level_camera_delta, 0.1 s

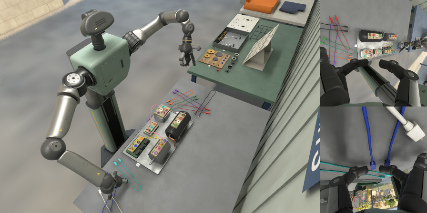R -302 1243 501, 1 86 51, -99 -7 15, 22, tips 0 -21 129, 23 101 131, 0 19 131, -23 95 135. L 130 833 1073, -9 83 -56, -53 -51 -68, 22, tips 0 21 129, 23 -103 129, 0 -19 130, -23 -100 132. Base. Camera 1247, -3 75 66, 100 4 0

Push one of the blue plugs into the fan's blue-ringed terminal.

R512501497500508500500t500501500i500503497m500500499r500504496 L500500500500500500501t500500500i500501500m500500500r500496496 B500500500
